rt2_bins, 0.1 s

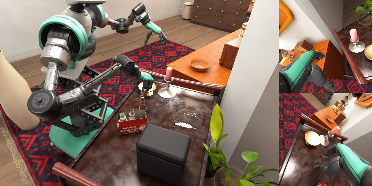R 433 -230 792, 1 -2 -100, 72 70 -1, 19, tips 14 26 124, 24 61 125, 6 60 125, -10 41 58, -21 41 52. L 498 138 886, -1 0 -100, -98 18 1, 96, tips 15 12 123, 21 -106 124, 4 -106 125, -13 -107 122, -28 -104 102. Camera 452 -965 1333, -4 80 -60, 100 4 0

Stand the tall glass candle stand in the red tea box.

0 128 128 134 128 128 128 244 128 128 128 128 128 128 128 128 128 128 128 128 128 128 128 128 128 128 128 128 128 0 128 128 128 128 128 128 128 128 128 128 128 128 128 128 128
